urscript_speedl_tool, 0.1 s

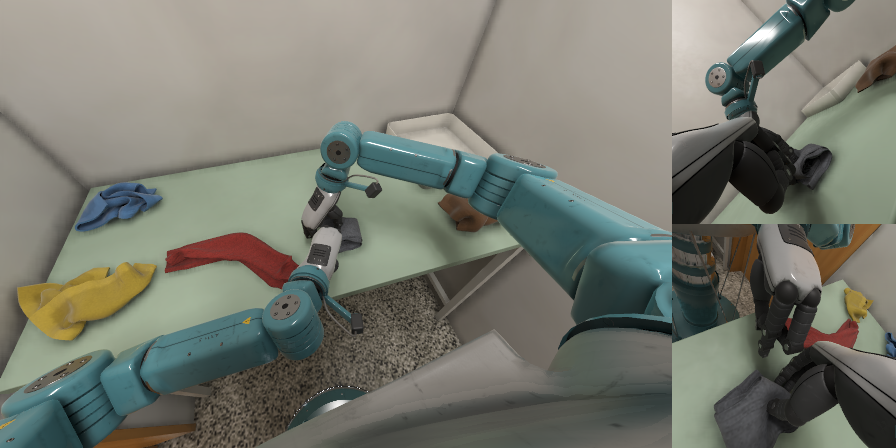R -13 470 343, 28 95 15, -83 32 -46, 21, tips 15 29 124, 22 65 126, 4 66 125. L -5 444 282, 11 84 54, -15 55 -82, 0, tips 21 -44 80, 17 -47 124, 6 -44 75. Base. Head -22 52. Camera 1306, 0 79 61, 100 0 0

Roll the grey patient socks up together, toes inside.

speedl(in_tool([-0.002, 0.012, -0.003, -0.12, -0.02, 0.01]), a=5) # right
rq_move(154) # right
set_thumb([0.000, 0.000, 0.000]) # right
set_index([0.000, 0.000, 0.000]) # right
set_middle([0.000, 0.000, 0.000]) # right
speedl(in_tool([0.000, 0.000, 0.000, 0.00, 0.00, 0.00]), a=5) # left
rq_move(255) # left
set_thumb([0.000, 0.000, 0.000]) # left
set_index([0.000, 0.000, 0.000]) # left
set_middle([0.000, 0.000, 0.000]) # left
set_base([0.000, 0.000, 0.00])
set_head([0.00, 0.00])
